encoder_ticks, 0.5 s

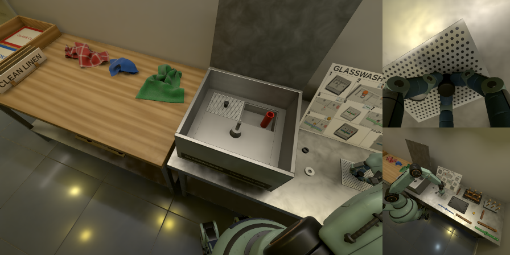R joints 68 49 96 14 32 -80, 170 -496 19, 0 0 -100, 100 0 0, 11, tips 0 -13 144, 12 8 144, -11 7 144. Torso joints 280. Base. Head -8 58. Camera 41 200 736, 52 -7 -85, -14 -99 0
2821,2609,3142,2205,2416,1142,11,0,-13,144,12,8,144,-11,7,144,280,0,0,2048,1957,2708

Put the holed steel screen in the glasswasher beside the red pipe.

2785,2502,3228,2178,2368,1202,42,0,22,115,-28,-18,100,29,-17,99,280,0,0,2048,1957,2708
